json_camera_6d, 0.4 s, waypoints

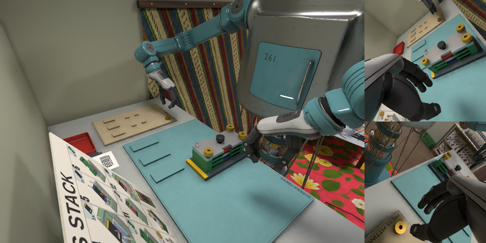R -62 -78 810, 0 86 51, 73 35 -59, 30, tips 16 24 124, 24 70 126, 7 70 125. L 190 85 423, 0 86 52, 82 30 -49, 33, tips 15 -23 125, 24 -71 126, 7 -71 125. Base. Camera 443, 0 -86 -52
{"right": {"position": [-0.062, -0.078, 0.810], "rotation": [0.687, -0.372, 0.625, 0.727, 0.352, -0.590], "gripper": 0.030, "thumb": [0.016, 0.024, 0.124], "index": [0.024, 0.070, 0.126], "middle": [0.007, 0.070, 0.125]}, "left": {"position": [0.190, 0.085, 0.423], "rotation": [0.576, -0.420, 0.701, 0.818, 0.300, -0.491], "gripper": 0.033, "thumb": [0.015, -0.023, 0.125], "index": [0.024, -0.071, 0.126], "middle": [0.007, -0.071, 0.125]}, "base": [0.000, 0.000, 0.000]}

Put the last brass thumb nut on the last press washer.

{"right": {"position": [-0.065, -0.024, 0.850], "rotation": [0.641, -0.401, 0.655, 0.768, 0.334, -0.547], "gripper": 0.031, "thumb": [0.016, 0.024, 0.124], "index": [0.024, 0.069, 0.126], "middle": [0.007, 0.070, 0.125]}, "left": {"position": [0.189, 0.085, 0.423], "rotation": [0.576, -0.420, 0.701, 0.818, 0.300, -0.492], "gripper": 0.033, "thumb": [0.015, -0.023, 0.125], "index": [0.024, -0.072, 0.126], "middle": [0.007, -0.071, 0.125]}, "base": [0.000, 0.000, 0.000]}
